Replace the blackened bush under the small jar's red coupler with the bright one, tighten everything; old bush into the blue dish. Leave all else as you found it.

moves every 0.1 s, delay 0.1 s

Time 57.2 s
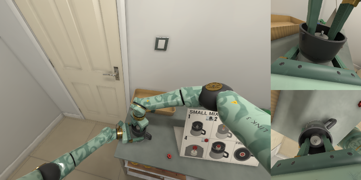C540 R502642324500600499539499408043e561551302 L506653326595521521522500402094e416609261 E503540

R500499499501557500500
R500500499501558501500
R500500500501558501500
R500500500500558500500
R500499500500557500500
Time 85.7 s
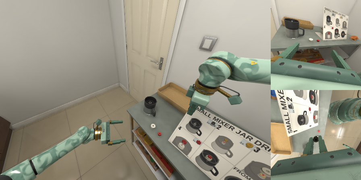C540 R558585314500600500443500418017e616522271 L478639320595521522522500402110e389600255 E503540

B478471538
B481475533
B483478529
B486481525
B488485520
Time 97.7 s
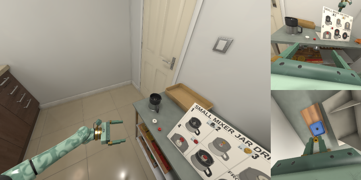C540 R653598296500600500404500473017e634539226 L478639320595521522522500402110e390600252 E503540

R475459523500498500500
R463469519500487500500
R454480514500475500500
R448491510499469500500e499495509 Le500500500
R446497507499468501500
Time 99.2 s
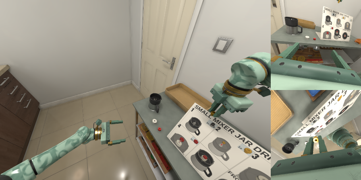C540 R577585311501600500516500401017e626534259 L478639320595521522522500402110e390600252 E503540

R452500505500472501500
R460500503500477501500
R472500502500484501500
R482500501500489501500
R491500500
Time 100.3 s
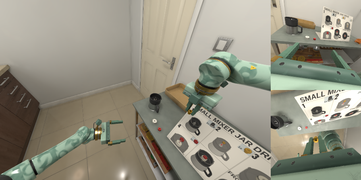C540 R558586313500600500552500415017e618532272 L478639320595521522522500402110e390600252 E503540

B507508489
B510512484
B513515479
B515519475
B518522470
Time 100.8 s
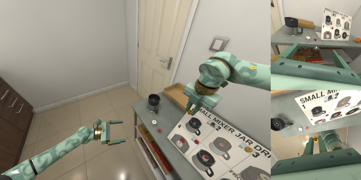C540 R558586313500600500552500414017e618532272 L478639320595521522522500402110e390600252 E503540

B521525466
B523527463
B525530460
B528532456
B530535453
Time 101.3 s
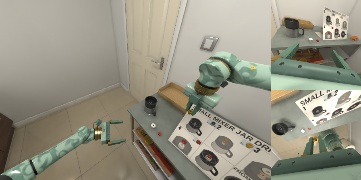C540 R558586314500600500552500414017e618532273 L478639320595521522522500402110e390600252 E503540

B531536451
B532537449
B534539447
B535540446
B535540445
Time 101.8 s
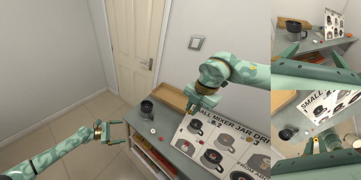C540 R558586314500600500552500414017e618532272 L478639320595521522522500402110e390600252 E503540

B535540445
B535540445
B534539446
B534539446
B533538448
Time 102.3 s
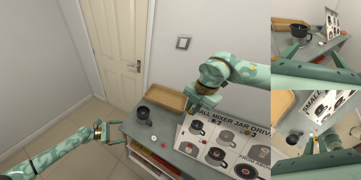C540 R558586313500600500552500414017e619532273 L478639320595521521522500402110e391600248 E503540

B532537450
B531535452
B529533454
B527531457
B524529461
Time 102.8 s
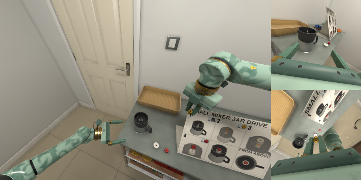C540 R558586313500600500552500414017e618532272 L478639320595521521522500402110e390600251 E503540

B522527464
B520524468
B517520473
B514517477
B511514481
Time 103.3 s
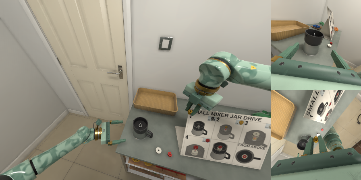C540 R558586313500600500552500414017e618532272 L478639320595521521522500402110e390600251 E503540

B509511486
B506507491
hold
hold
hold
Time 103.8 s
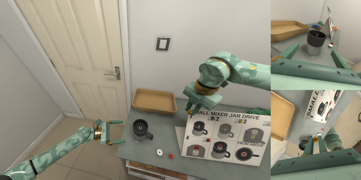C540 R558586313500600500552500414017e618532272 L478639320595521521522500402110e390600252 E503540

hold
hold
hold
hold
R491506501500496500500 L506507500
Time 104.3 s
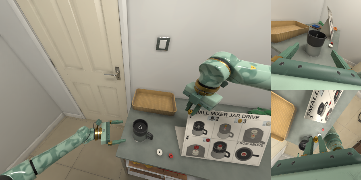C540 R558586313500600500552500414017e618532272 L478639320595521522522500402110e390600252 E503540

R480514504500491500500 L512514500
R468523507500486500500 L516519501500499500500
R461527508500482500500 L515519501
R457530508501481500500 L512516500
R456531508501481500500 L508510500
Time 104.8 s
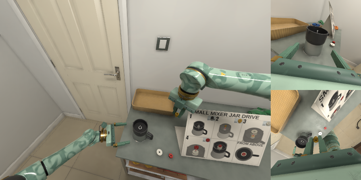C540 R540599317501600500574499433017e606537285 L486648320595520522523500403110e398605252 E503540

R456531509501480501500
R457531509500480501500 L501501500
R457530508500480501500
R457530508501480500500
R457530509501481500500
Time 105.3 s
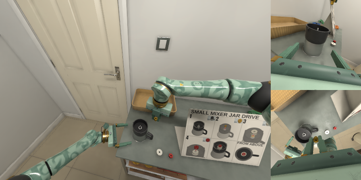C540 R519614321500600499592499460017e586545297 L486649320595521522523500403110e399605253 E503540

R458531508501481500500
R467531507501483501500
R479530504501486501500
R490523502501490501500
R497515501501493500500
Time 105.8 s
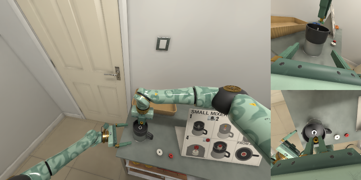C540 R505629324500600500599500486017e570553300 L486649320595521522523500403110e399605253 E503540

R500507500
R500502500
Re501504499
hold
hold
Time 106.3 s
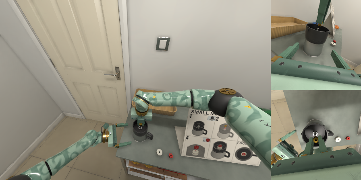C540 R505631324500600500599500489017e570555300 L486649320595521522523500403110e399605253 E503540

hold
hold
L507502504
L515504508
L522505509
L525505508
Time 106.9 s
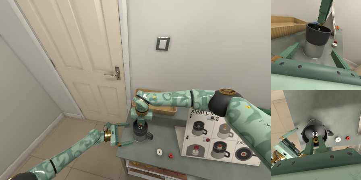C540 R505631324500600500599500489017e570555300 L493650323595520522523500403110e404607255 E503540

L527506506
L527505506
L526505506
L524504506
L517504504
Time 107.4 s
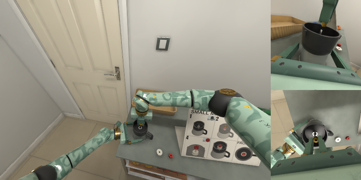C540 R505631324500600500599500489017e570555300 L505653326595520522522500403110e416609260 E503540

L511502502
L505501501
hold
hold
L499499500500499500460
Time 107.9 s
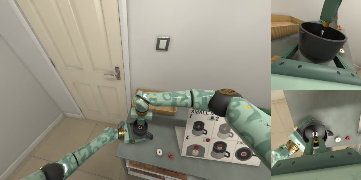C540 R505631324500600500599500489017e570555300 L508654327595521522523500403107e419610261 E503540

L500499499500499500460
L500500499500500500460
L500500499500501500490
L500500500500500500490
L500500500500500500490
hold
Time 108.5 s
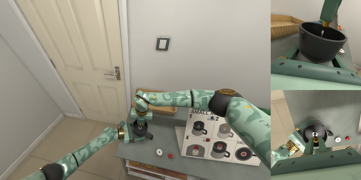C540 R505631324500600500599500489017e570555300 L508654327595521523523500403094e419610261 E503540

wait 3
R499503500
R497506501
R497507501
R499505500
R500504499500500501500
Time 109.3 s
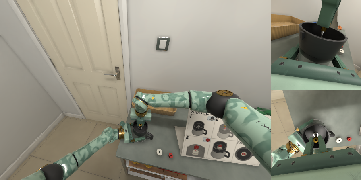C540 R504634325500600500599500489017e568557300 L508654327595521523523500403094e419610261 E503540

R500504500
hold
hold
hold
R500506499
R500512500
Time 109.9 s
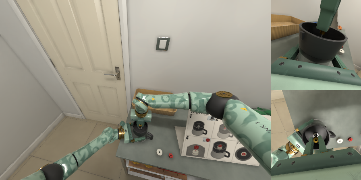C540 R504635325500600500599500489017e568558300 L508654327595521523523500403094e419610261 E503540

R500515500
R500513499
R500511499
R500507500
hold
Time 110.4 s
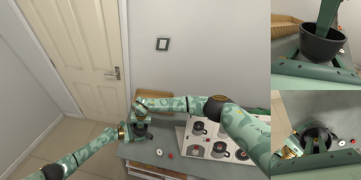C540 R504642325500600500599500489017e567562299 L508654327595521523523500403094e419610261 E503540

hold
R500501500500500500513
R500500500
hold
R501497500500501500500
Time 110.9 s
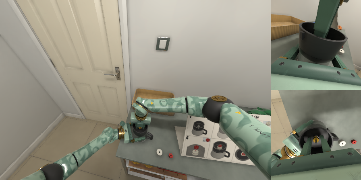C540 R504642325500600500599501489030e567562299 L508654327595521523523500403094e419610261 E503540

R501488499500507500500
R501478499500514500500
R502469498500521500500
R506467494499525500520
R517477483500529500500
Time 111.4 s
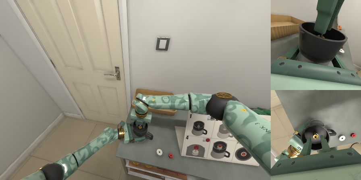C540 R505630324500600500592500462045e571556300 L508654327595521522523500403094e419610261 E503540

R529490471500532500500e538504489
R536502464500534500500e543513483
R537510464499536500500
R534521466499536500500
R530531471500535500500
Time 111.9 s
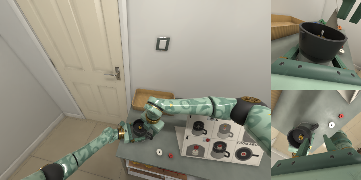C540 R520631309500600500558500419050e591562291 L508654327595520522523500403094e419610261 E503540

R525539474500535500500
R522541478500535500500
R518538482500531500500
R514533486500525500500
R508524492500518500500
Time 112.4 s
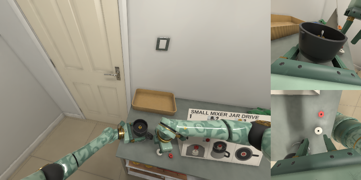C540 R532650297500600500502500400050e600576278 L508654327595521523523500403094e419610261 E503540

R503516497500511500500
R500507499500505500500
R500502500
R500500500
hold
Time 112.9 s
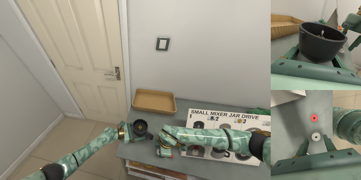C540 R533656296500600500488500401050e600579276 L508654327595521523523500403094e419610261 E503540

hold
R498505500500500500496
R497511500
R498514500
R499514500
R500512499
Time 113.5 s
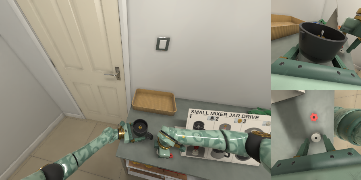C540 R532661296500600500488500401046e598582275 L508654327595521523523500403094e419610261 E503540

R500508500
R500504500
hold
hold
R500499500500500500460
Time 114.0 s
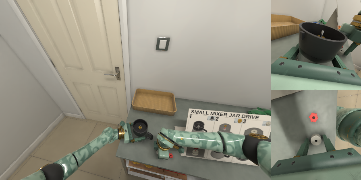C540 R532664296500600500488500401046e597583275 L508654327595521523523500403094e419610261 E503540

R500499500500500500460
R500500500500500500467
hold
hold
hold
R500488499500490500500
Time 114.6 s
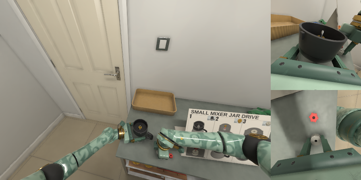C540 R532664296500600500488500401033e597583275 L508654327595521523523500403094e419610261 E503540

R499476500500479500500
R498466502500471500500
R495461505500465500500
R489456511499459499500
R484454516499454499500
